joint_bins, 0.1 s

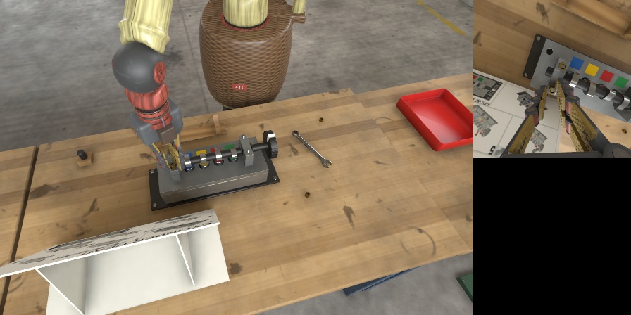R joints 10 27 28 77 0 46 -56, 672 -110 147, 1 0 -100, -73 68 -1, 19. Torso joints 255. Base. Camera 1027 107 705, -57 -8 -82, -14 99 -1

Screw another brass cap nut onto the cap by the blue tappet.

128 129 128 127 128 129 82 37 128 128 128 128
